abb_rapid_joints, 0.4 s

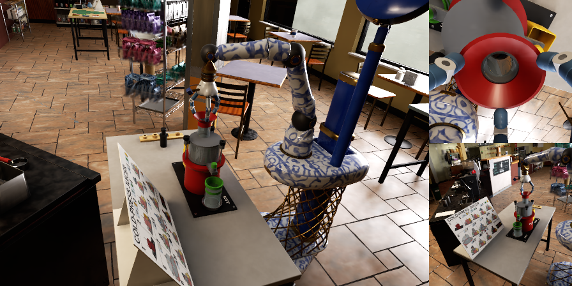R joints -14 22 -31 81 10 80 83, 523 -71 361, -1 -2 -100, -18 -98 2, 84, tips 0 -50 146, 44 25 146, -43 25 146. Torso joints 490. Base. Camera 924 1011 878, -34 -80 -50, -94 34 9
MoveAbsJ [-14.4,21.9,-31.3,81.1,10.3,80.5,83.3], vmax, fine, tool0;
g_MoveTo 84.5;
Set_thumb [0.0,-50.2,146.3];
Set_index [44.2,24.9,146.4];
Set_middle [-42.9,25.2,145.6];
Set_torso [489.8];
Set_base [0.0,0.0,0.0];

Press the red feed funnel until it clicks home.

MoveAbsJ [-13.9,21.9,-31.0,83.3,11.5,77.8,82.5], vmax, fine, tool0;
g_MoveTo 76.6;
Set_thumb [0.0,-44.2,146.3];
Set_index [38.1,22.9,146.7];
Set_middle [-37.8,21.2,147.1];
Set_torso [488.2];
Set_base [-0.2,0.0,0.0];
